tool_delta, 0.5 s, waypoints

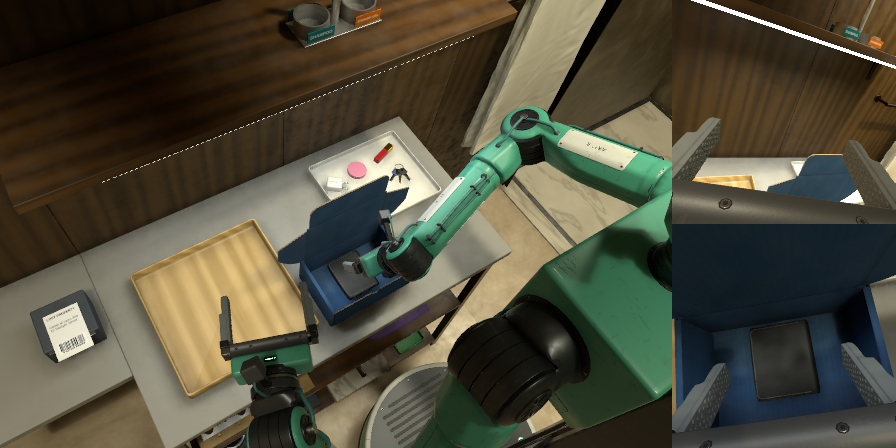R 172 1148 606, -29 84 46, 85 0 53, 100. L -41 790 336, -17 7 98, 98 -13 18, 110. Base. Camera 1286, 7 85 51, 100 -9 0

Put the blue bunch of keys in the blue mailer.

R517702525489505516500 L500501501500500500500
